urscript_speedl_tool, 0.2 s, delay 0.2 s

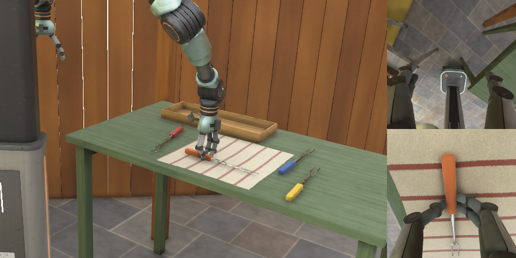R 79 639 1541, 0 100 0, 55 0 83, 14, tips 0 -16 145, 12 15 146, -12 16 146. L -580 420 1959, 0 100 0, 100 0 5, 126, tips 0 75 145, 12 -74 147, -12 -74 147. Base. Camera 660, 2 34 94, 100 -6 0

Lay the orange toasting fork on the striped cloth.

speedl(in_tool([0.000, 0.000, 0.000, 0.00, 0.00, 0.00]), a=5) # right
rq_move(221) # right
set_thumb([0.000, -0.037, 0.012]) # right
set_index([0.000, 0.039, 0.011]) # right
set_middle([0.000, 0.036, 0.008]) # right
speedl(in_tool([0.000, 0.000, 0.000, 0.00, 0.00, 0.00]), a=5) # left
rq_move(0) # left
set_thumb([0.000, 0.000, 0.000]) # left
set_index([0.000, 0.000, 0.000]) # left
set_middle([0.000, 0.000, 0.000]) # left
set_base([0.000, 0.000, 0.00])
